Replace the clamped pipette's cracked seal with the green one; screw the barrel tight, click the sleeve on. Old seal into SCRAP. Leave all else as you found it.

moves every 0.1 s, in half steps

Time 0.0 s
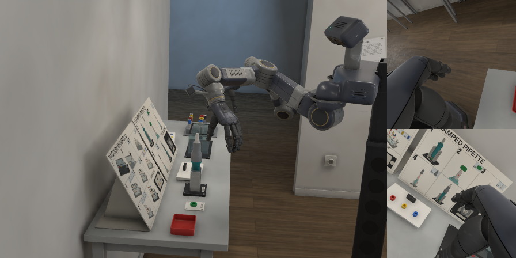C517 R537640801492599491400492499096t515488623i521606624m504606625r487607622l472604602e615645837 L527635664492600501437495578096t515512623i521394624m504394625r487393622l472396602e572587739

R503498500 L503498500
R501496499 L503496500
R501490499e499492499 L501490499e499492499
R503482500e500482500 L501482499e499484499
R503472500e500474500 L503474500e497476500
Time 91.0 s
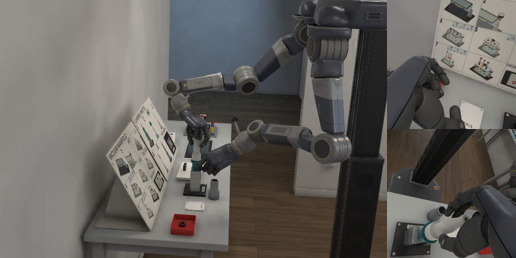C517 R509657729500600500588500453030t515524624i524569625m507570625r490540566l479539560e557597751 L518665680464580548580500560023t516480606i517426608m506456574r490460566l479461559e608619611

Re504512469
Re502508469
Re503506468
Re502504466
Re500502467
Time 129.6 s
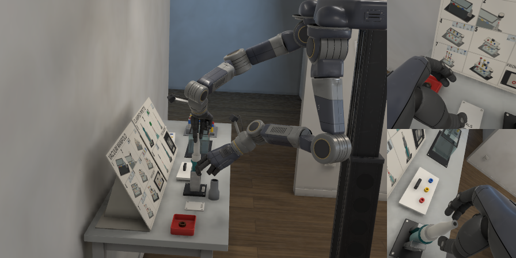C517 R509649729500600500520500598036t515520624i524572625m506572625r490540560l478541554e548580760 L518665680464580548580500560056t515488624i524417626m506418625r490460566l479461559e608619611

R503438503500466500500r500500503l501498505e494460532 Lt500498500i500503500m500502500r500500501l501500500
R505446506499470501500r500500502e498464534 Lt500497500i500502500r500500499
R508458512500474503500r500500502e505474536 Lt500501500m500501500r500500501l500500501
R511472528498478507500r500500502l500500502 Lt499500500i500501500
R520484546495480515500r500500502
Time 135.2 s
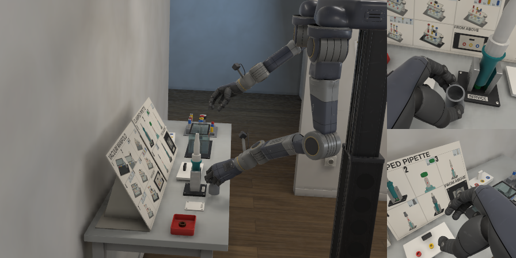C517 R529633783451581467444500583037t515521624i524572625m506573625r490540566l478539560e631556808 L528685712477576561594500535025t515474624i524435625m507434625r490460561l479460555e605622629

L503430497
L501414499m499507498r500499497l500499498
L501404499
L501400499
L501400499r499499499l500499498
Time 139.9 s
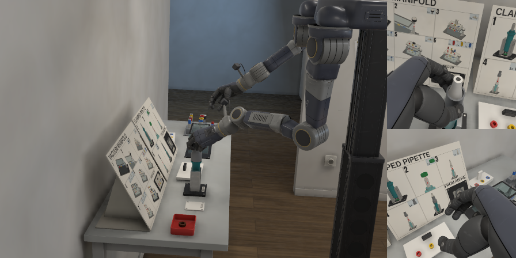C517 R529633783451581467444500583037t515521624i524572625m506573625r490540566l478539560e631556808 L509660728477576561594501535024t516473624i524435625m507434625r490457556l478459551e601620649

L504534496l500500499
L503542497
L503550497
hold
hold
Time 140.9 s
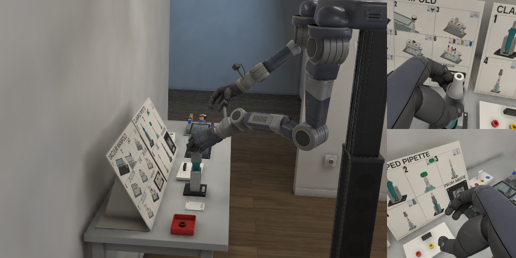C517 R529633784451581467444500583037t515521624i524572625m506573625r490540566l478539560e631556808 L509661728477576560594501535023t516473624i525435626m507434625r490457556l478459551e600620649

L504486499
hold
Lt504467487i497517494
hold
Lt503475491i498513496m499513495
L503494497t501491498i499505499m500505499
L503498497t500501500i500499500m500499500
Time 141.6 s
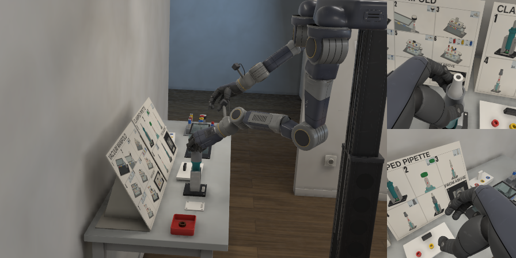C517 R529633783451581467444500583037t515521624i524572625m506573625r490540566l478539560e631556808 L509661728477577560594500535024t515473624i524434626m506433625r490457556l478459551e600620649

Lt500502500i500498500m500498500
L504498496t500503500i500497500m500497500
L503498495t500504500i500497500m500497500
L503494495t500511500i499488499m500488500r500502503l501501503
L505480485500498500500t500513500i499484499m500486500r500501503
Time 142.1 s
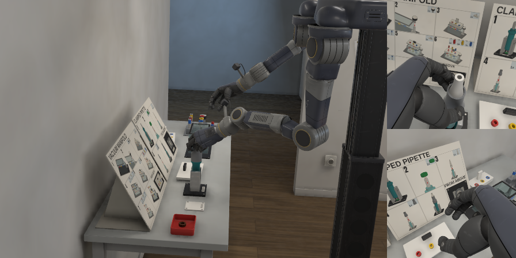C517 R529633783451581467444500583037t515521624i524572625m506573625r490540566l478539560e631556808 L510660728477576561594500535036t515479624i524428626m506427625r490457557l478459551e601620648

L511464474499496499500i499489499m500490500r500502506l501502506
L518444457497492500500i500496500r500501503l500501503
L526432442496490498500r500500502
L534440430496490498500r500500502l500500502
L538454420496490498500
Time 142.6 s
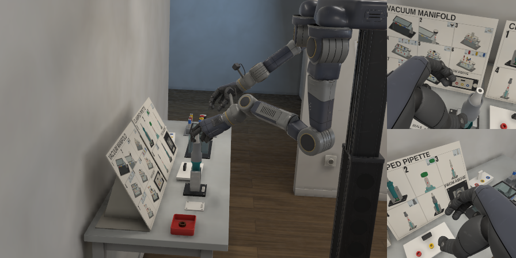C517 R529633783451581467444500583037t515521624i524572625m506573625r490540566l478539560e631556808 L515645715473578557591500542057t515489624i524417625m506417626r490459562l478461556e604622638

L542464412497490497500r500500502
L540470407497490497500t500499500r500500502l501500502
L542472409496490498500
L540474416496492498500e503484417
L532482434499494499500r500501501l500500501e501484432
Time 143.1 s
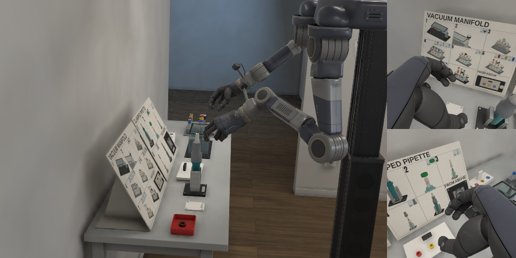C517 R529633783451581467444500583037t515521624i524572625m506573625r490540566l478539560e631556808 L526637691470580552586500550056t515489624i524417625m506417626r490459565l479461559e607620615

L521488454499494499500e502488458
L510494475r500501501
hold
L503500497
hold
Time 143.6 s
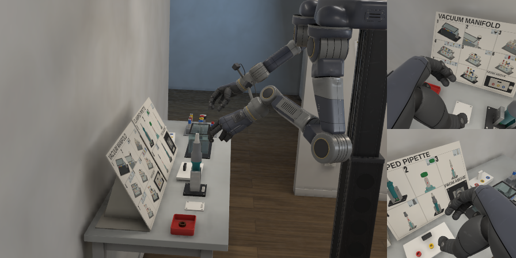C517 R529633783451581467444500583037t515521624i524572625m506573625r490540566l478539560e631556808 L529635685469581550585500553056t515489624i524417625m506417626r490460566l478461560e607618609

hold
hold
hold
hold
hold
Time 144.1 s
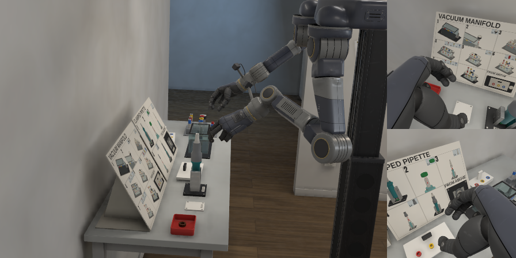C517 R529633783451581467444500583037t515521624i524572625m506573625r490540566l478539560e631556808 L529635685469581550585500553056t515489624i524417625m506417626r490460566l478461560e607618609

hold
hold
hold
hold
hold
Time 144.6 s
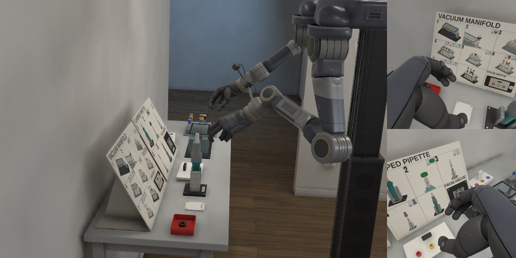C517 R529633783451581467444500583037t515521624i524572625m506573625r490540566l478539560e631556808 L529635685469581550585500553056t515489624i524417625m506417626r490460566l478461560e607618609

done
